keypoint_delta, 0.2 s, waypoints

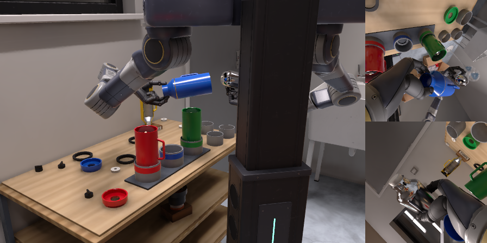R 229 284 1416, -30 -88 37, -50 48 73, 65, tips 15 6 125, 23 87 126, 6 87 125, -10 43 56, -22 41 51. L -76 297 1319, 99 -17 2, -17 -99 -1, 38, tips 15 -20 124, 24 -72 125, 5 -73 125, -10 -43 56, -22 -42 51. Base. Camera 615, 0 31 95, 100 1 0

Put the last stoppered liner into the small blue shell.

R490494490526507521527487492t505549487i498473496m499473493r500500500l501499501 L517511493493491514497461511t506452479i496526492m500526490r501501500l500500500 B500500500
